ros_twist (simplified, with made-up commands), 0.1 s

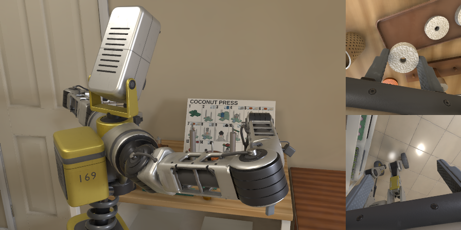R 329 -270 215, 0 0 -100, -7 -100 0, 110. L 294 610 104, 0 0 -100, 89 46 0, 48. Base. Camera -223 -931 720, 41 86 -30, 90 -44 -3

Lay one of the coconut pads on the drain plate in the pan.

right_twist: {linear: {x: 0.000, y: 0.000, z: 0.000}, angular: {x: 0.00, y: 0.00, z: 0.00}}
right_gripper: {position: 0.110}
left_twist: {linear: {x: 0.153, y: -0.158, z: 0.115}, angular: {x: 0.00, y: -0.04, z: 0.40}}
left_gripper: {position: 0.047}
cmd_vel: {linear: {x: 0.000, y: 0.000}, angular: {z: 0.00}}
